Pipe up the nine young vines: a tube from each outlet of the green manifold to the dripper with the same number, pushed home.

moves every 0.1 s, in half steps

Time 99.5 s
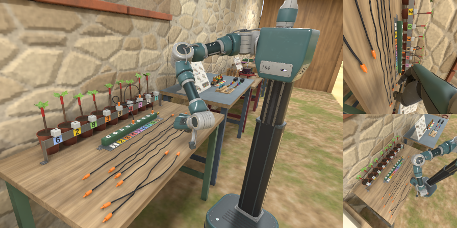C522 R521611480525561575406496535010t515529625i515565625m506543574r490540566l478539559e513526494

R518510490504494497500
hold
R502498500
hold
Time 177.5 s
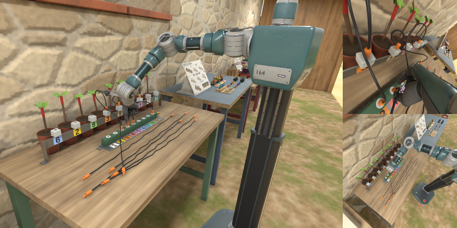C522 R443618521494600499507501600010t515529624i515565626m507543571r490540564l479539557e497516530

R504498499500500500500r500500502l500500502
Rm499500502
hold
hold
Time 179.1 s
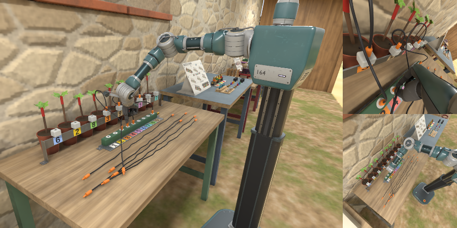C522 R443619521494600500507500600000t515537625i516553626m506543574r490540566l478539559e497516529

Rt501509497i502490497m501500497r500500498l501500498
Rt501510497i502489497r500500497
Rt501510497m500500497l501500497
Rm500500497r500500497
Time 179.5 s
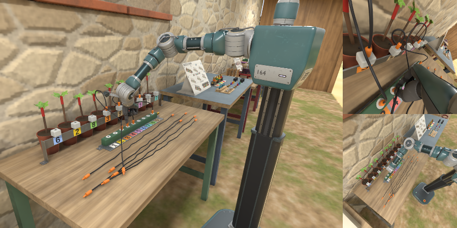C522 R443619521494600500507500600000t515536625i517551626m506544571r490540563l479539557e496517529

Rm500500497r500500497l500501498
R504512499m500500497
R506516499r500501498l500501499
R506520499l500501499
R506522499
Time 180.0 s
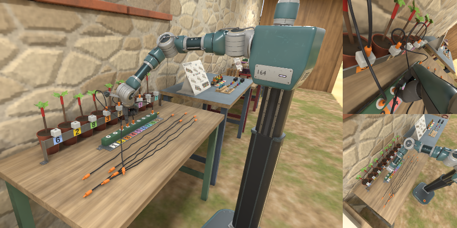C522 R443620521494600500507500600000t515536625i517551625m506544568r491541560l479540555e496517529

R506524499r499501499
R504520497
hold
hold
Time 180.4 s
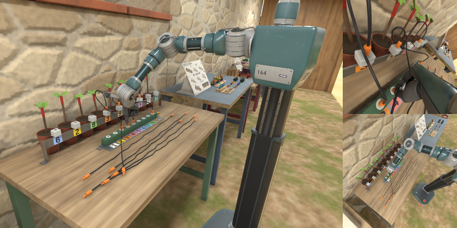C522 R443621521494600500507500600000t515536625i517551625m506544568r490541560l478541554e496517528

R504504497
R504492497
R504492497
hold
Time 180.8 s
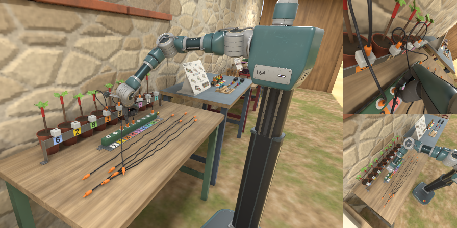C522 R443620521495600500507500600000t515536625i517551626m506544568r490541560l478541554e497517530

R505494497t501513496i501490496m500501499r500500499l500500499
Rt501511497i501493497m500501498r500501498
Rt500510498r500501499
Rt500512497i501492497
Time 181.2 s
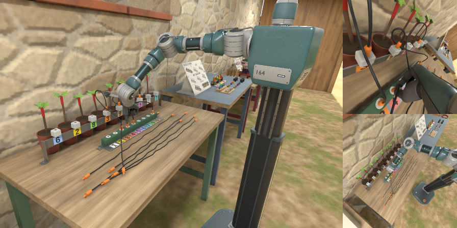C522 R443620521495600500507500600000t515536625i517551625m506545566r490542558l478541553e497517530

hold
Rt500507498i500496499m500499502r500499502l501500501
Rt500499499i499506500m500499505r500498503l501498503
R504490499t500493499i498514501m500500506r500499503l500499503
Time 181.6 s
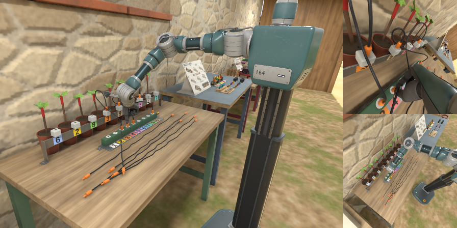C522 R443619521495600500507500600000t514536625i516554626m506543569r490541561l479540555e497516530

R504480499t501492499i499513499m500500506
R507468494500506498500t501492499i499510499m500500502r500500502l500500502
R511462483499512496500t501495499i500503499m500500502r500500502
R521456463498522492500t500497500r500500502
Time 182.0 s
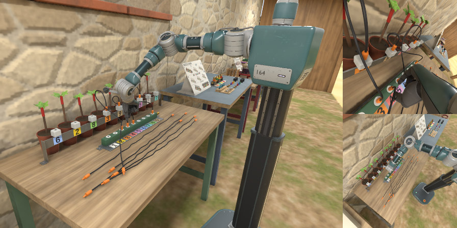C522 R445613518497600500513500599012t515528624i515565625m506544573r490541563l478539558e498515531

R529454445497534486500t500500501r500500502l501500502e485490477
R541458424494546483500t500502501r500500502
R547464411494556479500
R552474407490558473500r500499501
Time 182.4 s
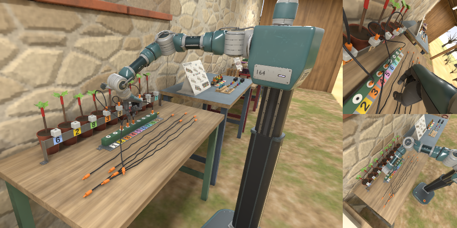C522 R453605502509599495546500589010t515529625i515565625m506544574r490541565l479539559e494514526

R552480407484558471500
R551488412477554470500
R549496414473552467500
R548504418466548466500
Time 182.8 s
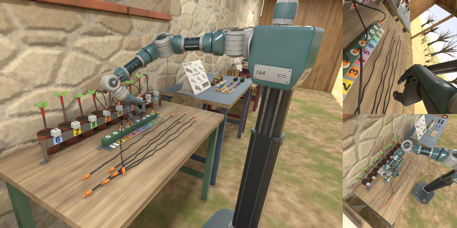C522 R464602483525593473575499566010t515529625i515565625m506544574r490540566l479539559e492516519

R549510420463546469500
R545512429464542475500
R539510441467536480500
R530506457475526487500
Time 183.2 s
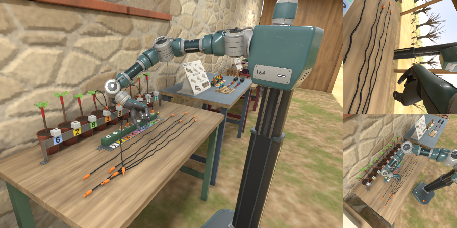C522 R472604468529578445590498544010t515529625i515565625m506544574r490540566l479539559e492520520

R521504473482516492500
R512502487491508496500
hold
hold
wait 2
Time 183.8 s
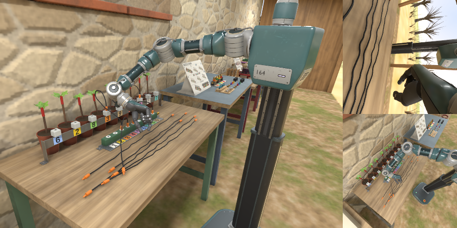C522 R474604465528574439592497539010t515529625i515565625m506544574r490540566l479539559e493522521

B501500500
B506502500
B517505500
B529508500
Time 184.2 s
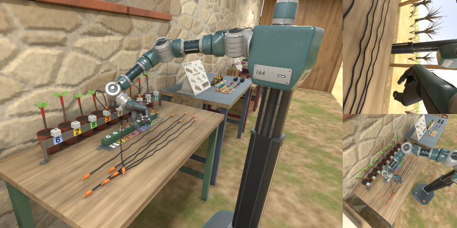C522 R473604464528574439592498539010t515529625i515565625m506544574r490540566l479539559e492522518

B540510500
B547512500
B550513500
B548513500
